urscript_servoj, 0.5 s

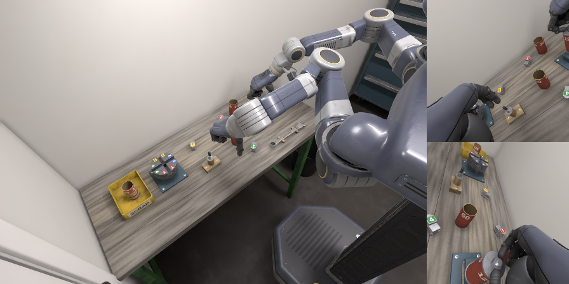R joints 31 91 -96 89 88 -47 5, 526 -21 130, 0 0 -100, 58 81 0, 10, tips 17 29 106, 18 65 108, 7 43 74, -10 41 66, -21 39 59. L joints -41 97 76 129 -67 -98 -90, 391 271 216, 0 0 -100, -100 9 0, 79, tips 14 1 124, 23 -94 126, 6 -94 126, -10 -40 66, -22 -39 59. Torso joints 543. Base. Camera 20 582 800, 54 -36 -76, -64 -76 -9
servoj([0.5486, 1.5885, -1.6746, 1.5568, 1.5397, -0.8255, 0.0816]) # right
rq_move(227) # right
set_thumb([0.017, 0.029, 0.106]) # right
set_index([0.018, 0.065, 0.108]) # right
set_middle([0.007, 0.043, 0.074]) # right
set_ring([-0.010, 0.041, 0.066]) # right
set_little([-0.021, 0.039, 0.059]) # right
servoj([-0.7207, 1.6929, 1.3232, 2.2534, -1.1700, -1.7093, -1.5651]) # left
rq_move(44) # left
set_thumb([0.014, 0.001, 0.124]) # left
set_index([0.023, -0.094, 0.126]) # left
set_middle([0.006, -0.094, 0.126]) # left
set_ring([-0.010, -0.040, 0.066]) # left
set_little([-0.022, -0.039, 0.059]) # left
set_torso([0.543])
set_base([0.000, 0.000, 0.0000])

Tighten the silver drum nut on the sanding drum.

servoj([0.5481, 1.5694, -1.6550, 1.5329, 1.5892, -0.8423, -0.0291]) # right
rq_move(228) # right
set_middle([0.007, 0.043, 0.075]) # right
servoj([-0.7210, 1.6936, 1.3218, 2.2554, -1.1710, -1.7101, -1.5662]) # left
rq_move(45) # left
set_middle([0.006, -0.094, 0.125]) # left
set_little([-0.021, -0.039, 0.059]) # left
set_base([0.000, 0.000, -0.0001])
